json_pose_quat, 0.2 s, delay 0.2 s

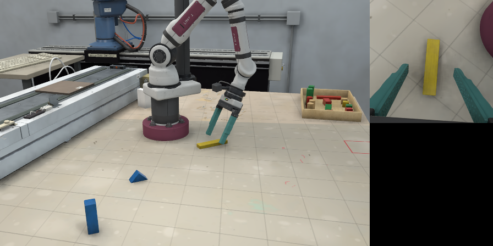R 191 91 782, -4 -45 -89, -100 8 0, 80. Camera 1166 -586 1258, -82 47 -34, 50 86 -2
{"arm": {"position": [0.191, 0.091, 0.782], "rotation": [0.171, 0.658, -0.716, 0.159], "gripper": 0.080}}

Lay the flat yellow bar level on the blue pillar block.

{"arm": {"position": [0.190, 0.083, 0.767], "rotation": [0.170, 0.658, -0.716, 0.159]}}
